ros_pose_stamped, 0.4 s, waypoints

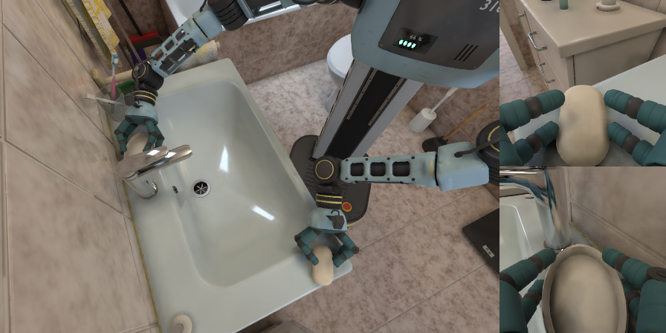R 424 -609 39, 92 27 -29, 28 -96 0, 44, tips 19 -34 131, 19 27 131, -19 46 132, -19 -46 132. L 533 -46 21, 88 24 -41, 26 -96 0, 32, tips 19 26 114, 19 -23 113, -19 -30 116, -19 31 115. Camera 651 -191 651, -42 -15 -89, -35 94 1
right_pose: {position: {x: 0.4245, y: -0.6093, z: 0.0385}, orientation: {x: -0.796, y: -0.114, z: -0.589, w: 0.084}}
right_gripper: {position: 0.0443}
right_thumb: {thumb_x: 0.0186, thumb_y: -0.0338, thumb_z: 0.1313}
right_index: {index_x: 0.0186, index_y: 0.0267, index_z: 0.1308}
right_middle: {middle_x: -0.0186, middle_y: 0.0458, middle_z: 0.1316}
right_ring: {ring_x: -0.0186, ring_y: -0.0460, ring_z: 0.1315}
left_pose: {position: {x: 0.5328, y: -0.0458, z: 0.0210}, orientation: {x: -0.831, y: -0.110, z: -0.540, w: 0.073}}
left_gripper: {position: 0.0323}
left_thumb: {thumb_x: 0.0186, thumb_y: 0.0256, thumb_z: 0.1138}
left_index: {index_x: 0.0186, index_y: -0.0229, index_z: 0.1128}
left_middle: {middle_x: -0.0186, middle_y: -0.0303, middle_z: 0.1155}
left_ring: {ring_x: -0.0186, ring_y: 0.0309, ring_z: 0.1151}

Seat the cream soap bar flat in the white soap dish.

right_pose: {position: {x: 0.4233, y: -0.6076, z: 0.0535}, orientation: {x: -0.796, y: -0.114, z: -0.589, w: 0.084}}
right_gripper: {position: 0.0440}
right_thumb: {thumb_x: 0.0186, thumb_y: -0.0335, thumb_z: 0.1313}
right_index: {index_x: 0.0186, index_y: 0.0260, index_z: 0.1314}
right_middle: {middle_x: -0.0186, middle_y: 0.0253, middle_z: 0.1303}
right_ring: {ring_x: -0.0186, ring_y: -0.0265, ring_z: 0.1312}
left_pose: {position: {x: 0.5324, y: -0.0433, z: 0.0342}, orientation: {x: -0.831, y: -0.110, z: -0.541, w: 0.073}}
left_gripper: {position: 0.0326}
left_thumb: {thumb_x: 0.0186, thumb_y: 0.0259, thumb_z: 0.1135}
left_index: {index_x: 0.0186, index_y: -0.0233, index_z: 0.1130}
left_middle: {middle_x: -0.0186, middle_y: -0.0219, middle_z: 0.1130}
left_ring: {ring_x: -0.0186, ring_y: 0.0222, ring_z: 0.1129}
